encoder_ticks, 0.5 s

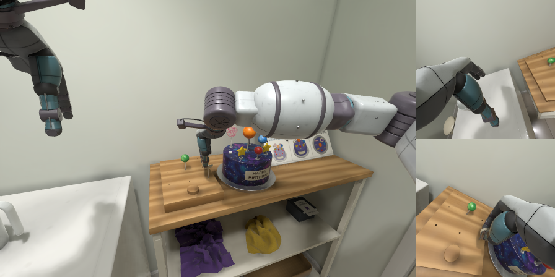R joints -26 111 71 124 63 -84 81, 700 -347 114, 6 -2 -100, 90 -44 6, 0, tips 21 45 153, 24 69 155, 8 54 92. L joints 149 33 -77 107 81 -98 72, 694 14 323, 0 0 -100, -100 0 0, 119, tips 21 14 152, 30 -130 154, 6 -130 154. Torso joints 292. Camera 251 -53 402, 77 -53 -35, -57 -82 0
1757,3316,2861,3454,2768,1092,2971,0,21,45,153,24,69,155,8,54,92,3747,2420,1170,3262,2968,928,2868,119,21,14,152,30,-130,154,6,-130,154,292

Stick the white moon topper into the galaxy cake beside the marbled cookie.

1799,3326,2874,3434,2814,1067,2943,0,22,56,150,26,59,151,8,54,84,3747,2420,1170,3262,2968,928,2868,119,21,14,152,30,-130,154,6,-130,154,292
